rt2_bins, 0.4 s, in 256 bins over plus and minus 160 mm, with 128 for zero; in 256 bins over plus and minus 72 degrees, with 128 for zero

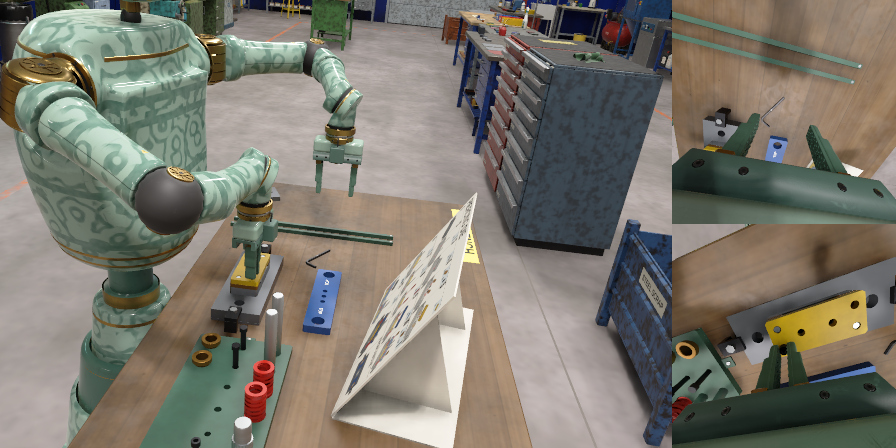R 323 -31 78, 0 0 -100, -15 99 0, 10. L 382 269 164, 1 -1 -100, 97 25 0, 66. Base. Camera 786 -957 663, -28 87 -42, 94 34 9

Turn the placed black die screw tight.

0 128 128 128 128 129 211 203 128 128 128 128 128 128 103 128 128 128
